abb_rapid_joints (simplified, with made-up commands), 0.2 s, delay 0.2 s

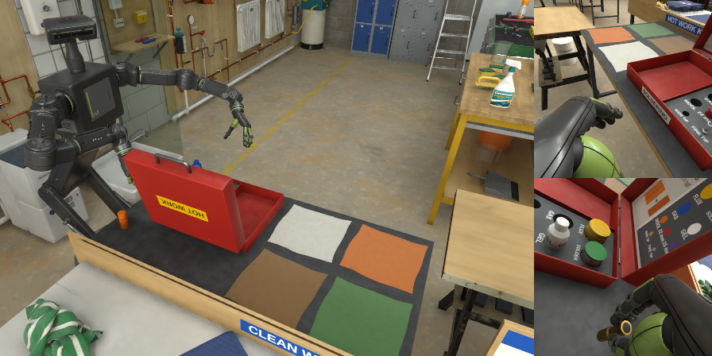R joints 85 56 -102 134 43 -95 113, 404 -231 121, 0 0 -100, 85 -52 0, 9, tips 15 33 124, 23 56 126, 6 59 125, -10 41 58, -21 41 52. L joints 76 39 -81 54 122 -50 -5, 642 188 149, -19 -58 -79, -96 29 2, 96, tips 15 12 123, 21 -106 124, 4 -106 125, -13 -107 122, -28 -104 102. Torso joints 431. Base. Camera 1242 -1271 996, -24 79 -56, 95 30 1
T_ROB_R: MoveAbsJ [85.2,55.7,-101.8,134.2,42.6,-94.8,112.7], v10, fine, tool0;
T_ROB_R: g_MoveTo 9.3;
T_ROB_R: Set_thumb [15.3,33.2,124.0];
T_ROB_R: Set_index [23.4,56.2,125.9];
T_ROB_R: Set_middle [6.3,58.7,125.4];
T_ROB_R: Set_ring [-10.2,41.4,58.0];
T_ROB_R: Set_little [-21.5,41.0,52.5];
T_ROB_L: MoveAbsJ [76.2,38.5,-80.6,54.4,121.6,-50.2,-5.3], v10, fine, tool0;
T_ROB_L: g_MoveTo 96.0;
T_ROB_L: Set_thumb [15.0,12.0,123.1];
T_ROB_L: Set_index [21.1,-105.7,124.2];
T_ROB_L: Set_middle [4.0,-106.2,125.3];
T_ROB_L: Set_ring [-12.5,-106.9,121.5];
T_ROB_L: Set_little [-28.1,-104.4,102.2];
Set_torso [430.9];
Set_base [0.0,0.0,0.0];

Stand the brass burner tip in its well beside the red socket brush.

T_ROB_R: MoveAbsJ [86.6,43.9,-98.0,127.1,46.9,-95.7,110.4], v300, fine, tool0;
T_ROB_R: g_MoveTo 0.0;
T_ROB_R: Set_thumb [15.9,39.7,122.0];
T_ROB_R: Set_index [23.1,52.8,125.0];
T_ROB_R: Set_middle [6.2,55.9,124.4];
T_ROB_R: Set_ring [-10.4,41.6,57.9];
T_ROB_R: Set_little [-20.7,40.1,52.9];
T_ROB_L: MoveAbsJ [76.1,38.6,-80.5,54.6,121.7,-50.1,-5.3], v10, fine, tool0;
Set_base [0.1,0.1,0.0];
